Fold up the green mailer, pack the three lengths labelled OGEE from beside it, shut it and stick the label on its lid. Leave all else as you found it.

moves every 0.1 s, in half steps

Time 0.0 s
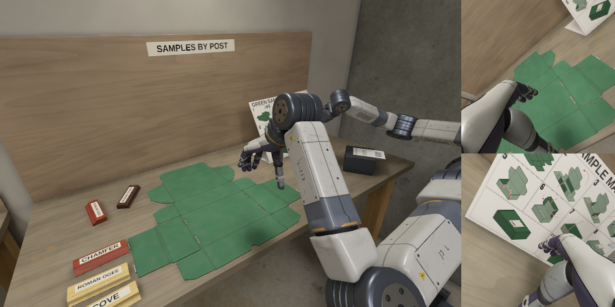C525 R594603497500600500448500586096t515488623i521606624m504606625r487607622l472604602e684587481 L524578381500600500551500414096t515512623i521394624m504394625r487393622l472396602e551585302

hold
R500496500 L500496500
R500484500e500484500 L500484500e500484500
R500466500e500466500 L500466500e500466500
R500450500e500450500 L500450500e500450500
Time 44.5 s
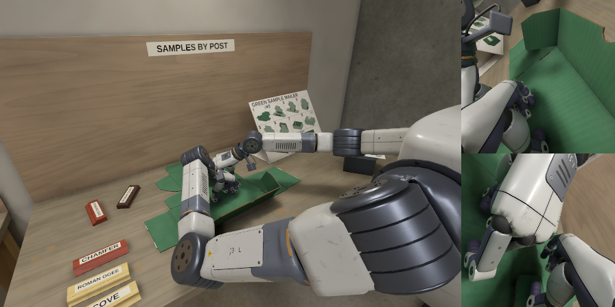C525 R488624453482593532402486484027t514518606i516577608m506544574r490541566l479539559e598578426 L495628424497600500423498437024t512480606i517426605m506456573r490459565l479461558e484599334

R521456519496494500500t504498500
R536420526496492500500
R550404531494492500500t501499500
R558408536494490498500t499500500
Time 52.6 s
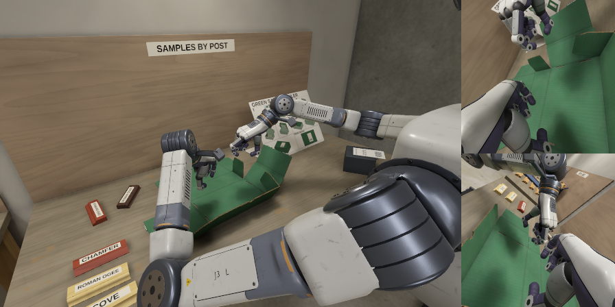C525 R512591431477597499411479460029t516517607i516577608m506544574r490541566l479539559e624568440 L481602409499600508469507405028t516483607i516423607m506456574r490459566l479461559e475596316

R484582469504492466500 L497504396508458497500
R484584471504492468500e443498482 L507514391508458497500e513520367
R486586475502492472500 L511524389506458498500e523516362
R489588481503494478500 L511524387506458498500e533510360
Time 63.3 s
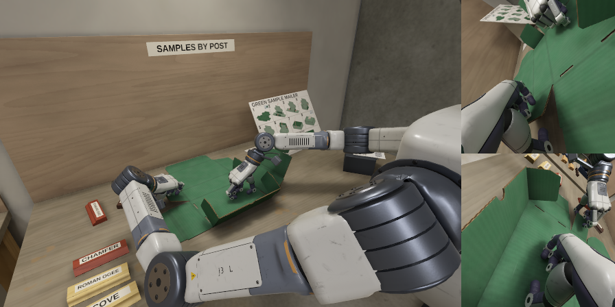C525 R509627424500600501411500455025t516520606i517575606m506544569r490541561l478540555e610578432 L444624419486592535433517427028t517483607i516423607m506456574r490459566l479461559e476596321

Rm500500502r500500502l500499502 L517530521492496505500t498500500
Rm500500502 L528506526
Rr500500502l501500502 L530482530
Rm500500502 L530462530
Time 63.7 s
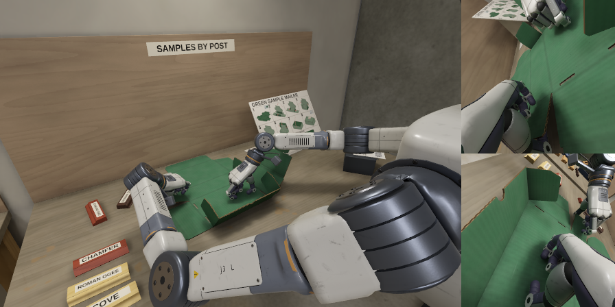C525 R509627424500600501411500455025t516519606i517575606m506544571r490541564l479539558e610578432 L450624423483593533435514426028t516483607i516423607m506456574r490459566l479461559e477597322

L530448534500500500500
Rr500500501 L535450540500498500500
L539458550500492500500
L546476555498488500500
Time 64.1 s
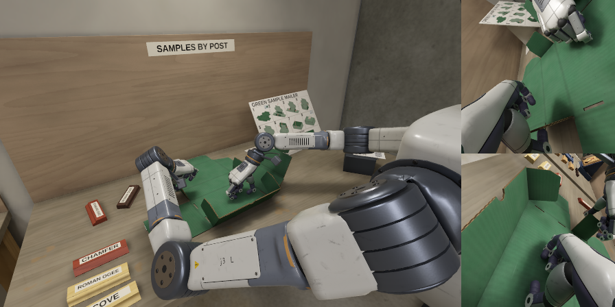C525 R509627424500600501411500455025t516519606i517575606m506544572r490541565l479540558e610578432 L458614430482593532437514424029t516484607i516423607m506456574r490459566l479461559e478595326

Rt500498501m500500501 L552492559498486500500
Rl500500501 L552514555500486500500
L551532551500484498500
L545550543500484498500t500499499
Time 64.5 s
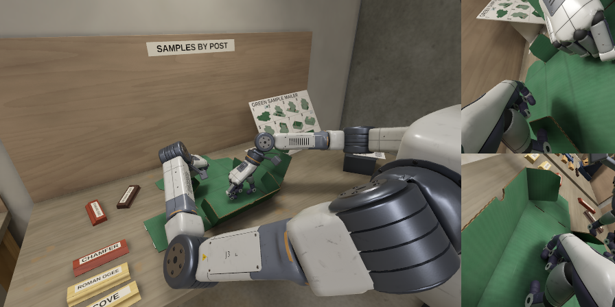C525 R509627424500600501411500455025t516519606i517574606m506544573r490541565l479540559e610578432 L468616439479593530445514418029t516484607i516423607m506456574r490459566l479461559e481597332

L537560538500486500500
L522562527500488500500
L509550517500492500500
L501534510
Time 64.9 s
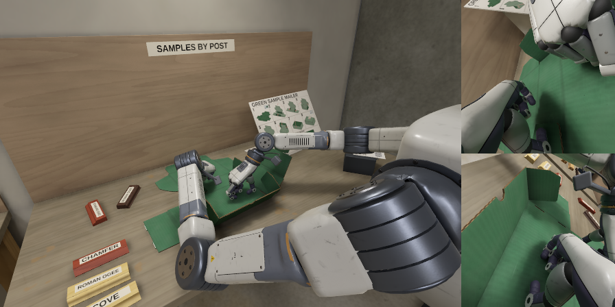C525 R509627424500600501411500455025t516519606i517574606m506544573r490541565l479540559e610578432 L473624443476593529451514414027t515482606i516423607m506456574r490459566l479461559e486601334

Lt500501500
L492510501498500498500
L486486495498502496500t502502501
L475454484498504496500
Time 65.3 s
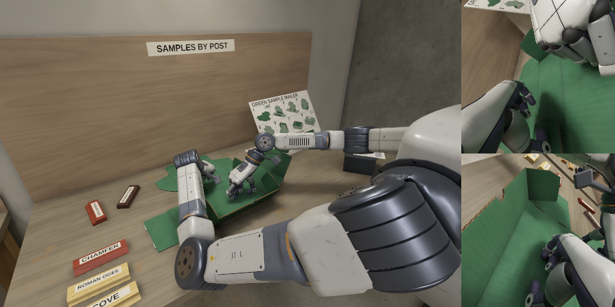C525 R509627424500600501411500455025t516519606i517575606m506544573r490541565l479540559e610578432 L472622442477593528450514414028t516483607i516423607m506456574r490459566l479461559e486601333

L462418472500508496500
L453406461498508496500t501501500
L445408453498510496500t500500499
L438434440496510496500t499500500
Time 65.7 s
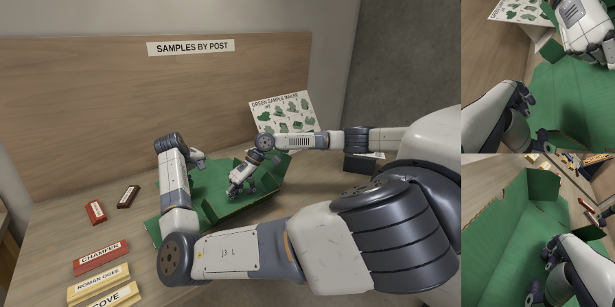C525 R509627424500600501411500455025t516519606i517574606m506544573r490541565l479540559e610578432 L464604434480594529446514417028t517483607i516423607m506456574r490459566l479461559e479594331

L431464422496510494500t499500500
L430496406496510494500
L431510400496510494500
L437520398498508496500
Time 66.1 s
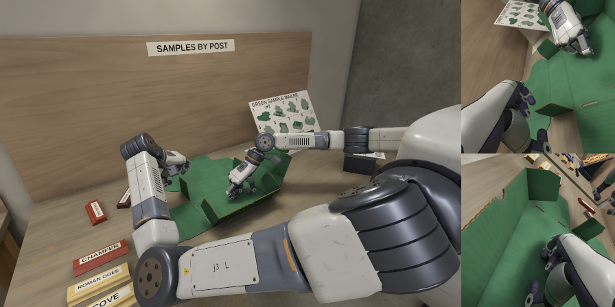C525 R509627424500600501411500455025t516519606i517574606m506544573r490541565l479540559e610578432 L452602416485595528441514421029t516484607i516423607m506456574r490459566l479461559e473591320

L443528395498508496500
L453542395496508496500
L461548396496510496500
L469560400496510496500
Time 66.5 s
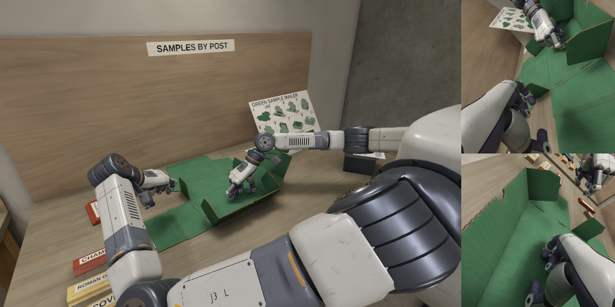C525 R509627424500600501411500455025t516519606i517574606m506544573r490541565l479540559e610578432 L444608395488595527437514424029t516484607i516423607m506456574r490459566l479461559e471592304

L474570407496508496500
L479578427496506496500
L485578461
L491562491
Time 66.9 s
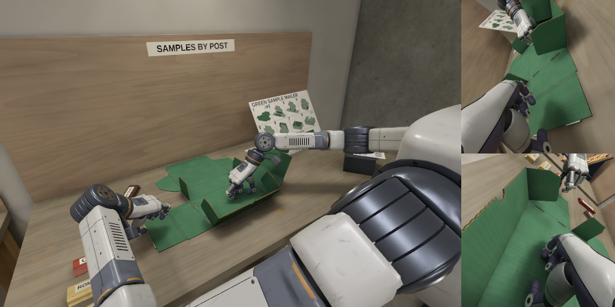C525 R509627424500600501411500455025t516519606i517574606m506544573r490541565l479540559e610578432 L441621383490596527434514426029t516484607i516423607m506456574r490459566l479461559e473595292

hold
L496514506
hold
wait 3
L494506506500500498500
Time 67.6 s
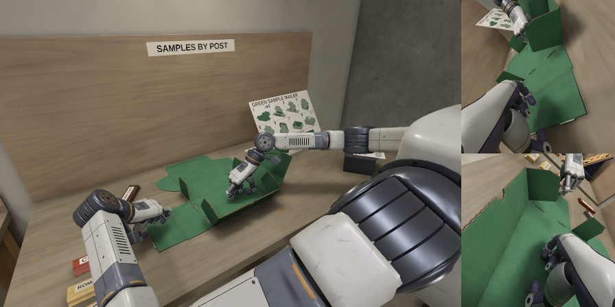C525 R509627424500600501411500455025t516519606i517574606m506544573r490541565l479540559e610578432 L441624383490596526434513426029t516484607i516423607m506456574r490459566l479461559e474596292

hold
hold
hold
R500538502500500496500 L496518504
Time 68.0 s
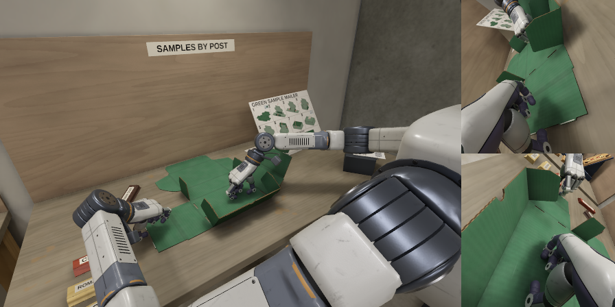C525 R509627424500600501411500455025t516519606i517574606m506544573r490541565l479540559e610578432 L441624383491596526434514426029t516484607i516423607m506456574r490459566l479461559e474596292

L498530506
L503530510
R502538502498498496500 L507516514
L509508513
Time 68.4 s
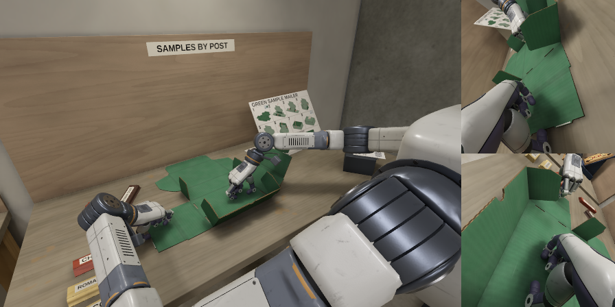C525 R509627424501600502411502455025t516519606i517574605m506544573r490541565l479540559e610577432 L442627384490596526434514426029t515484607i516423607m506456574r490459566l479461559e475597293

L509508513
L507508512
L505506510502500498500t501498499
L503500508511504489500t502497499
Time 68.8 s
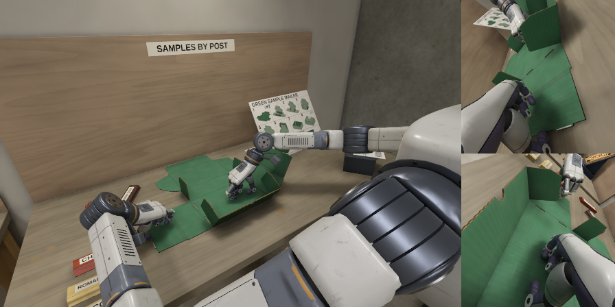C525 R509627424501600502411502455025t516519606i517574605m506544573r490541565l479540559e609577432 L443626384490596527434514426031t515486607i516423607m506456574r490459566l479461559e475598292

L502494506521506481500t502496499
L502490504527508476500
L502486506527508478500t502495498
L505480508517506485500t502494497
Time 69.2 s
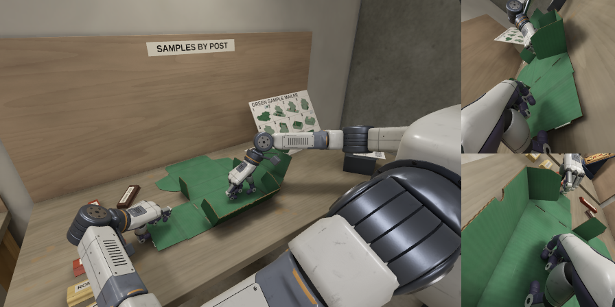C525 R509627424501600502411502455025t516519606i517574605m506544573r490541565l479540559e609577432 L443623384505591542434534433030t515485608i516423607m506456574r490459566l479461559e476600293

L507476512t503494497e496496500
L513470517502502498500e494492496
L517468519
R502538502498500498500 L524468523
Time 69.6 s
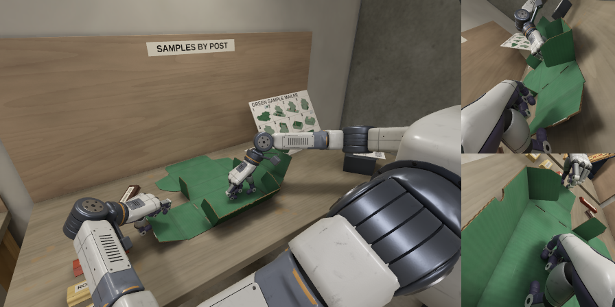C525 R509627424501600502411502455025t516519606i517574605m506544573r490541565l479540559e609577432 L445616385506590544434536434027t516482606i516423607m506456574r490459566l479461559e475598293

L526472524
L519486521
L511500515
L505510512t503500500
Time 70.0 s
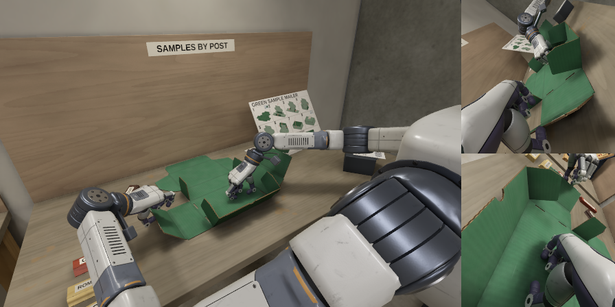C525 R509627424501600502411502455025t516519606i517574605m506544573r490541565l479540559e609578432 L447612387506590543434536434025t515480605i516423607m506456574r490459566l479461559e475597293

Lt503501500
Lt503502500
Lt503502500
L509506513t503502500
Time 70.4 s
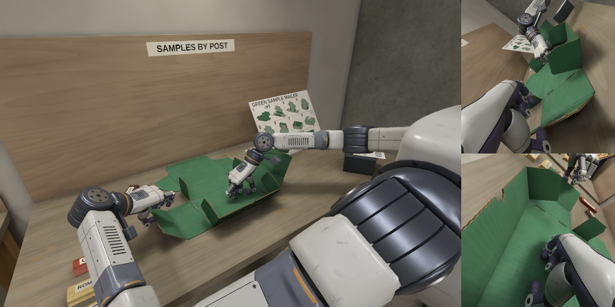C525 R509627424501600502411502455025t516519606i517574605m506544573r490541565l479540559e609578432 L447612387506590543434536434027t516482606i516423607m506456574r490459566l479461559e475597293

L519496521
L511496519498500500500t503501500
L484510503492498503500
L457540487486496507500t503501500
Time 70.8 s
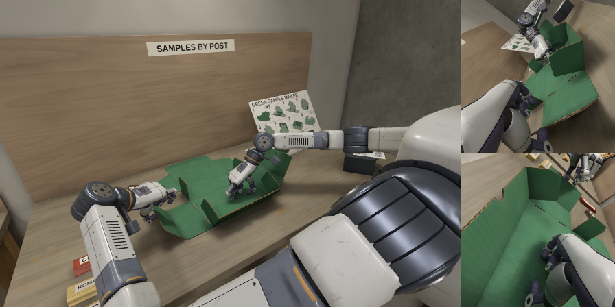C525 R509627424501600502411502455025t516519606i517574605m506544573r490541565l479540559e609578432 L448611388504591541433533433028t518483607i516423607m506456574r490459566l479461559e474597294

L444572476485494511500
L455584479483494513500
L473574492483494513500t499500500
L499550508485494511500t498500500
